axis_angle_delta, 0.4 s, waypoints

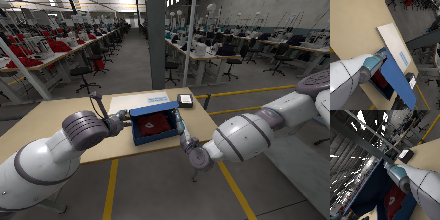R 626 -86 146, 57 82 -5, 82 -57 -5, 36, tips 73 128 92, 38 178 119, 6 190 126. L 623 13 213, 35 -89 -28, -58 -45 68, 36, tips 72 -128 92, 38 -178 119, 7 -189 126. Base. Camera 222 -17 575, 76 -15 -63, -20 -98 0

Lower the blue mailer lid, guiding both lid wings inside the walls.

right position: 0.0 0.1 0.0; rotation: 0.02 0.23 0.97 0.3; gripper: 3.4; thumb: 0.1 0.0 0.0; index: -0.1 -0.5 0.5; middle: 0.0 0.0 0.0
left position: 0.6 0.0 1.0; rotation: -0.12 0.99 -0.02 7.0; gripper: 3.4; thumb: 0.0 0.0 0.0; index: -0.1 0.3 0.3; middle: 0.0 0.0 0.0
base: 0.0 0.0 0.0
